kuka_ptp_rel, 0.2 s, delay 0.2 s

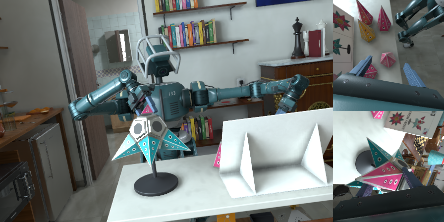R joints 99 35 -67 108 -100 83 -62, 495 -52 270, 54 37 -75, 49 59 64, 75. L joints 92 86 -80 71 -59 110 -115, 364 518 139, -3 -56 -83, -95 28 -16, 88. Torso joints 272. Base. Camera 1589 21 512, -98 0 -21, 2 99 -12

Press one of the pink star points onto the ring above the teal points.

R: PTP_REL {A1 -0.99, A2 -0.34, A3 -0.61, A4 -1.60, A5 -0.83, A6 -1.11, A7 -1.37}
R: GRIP(65.3)
L: PTP_REL {A1 -0.08, A2 -0.43, A3 -0.08, A4 -0.50, A5 -0.09, A6 0.02, A7 -0.08}
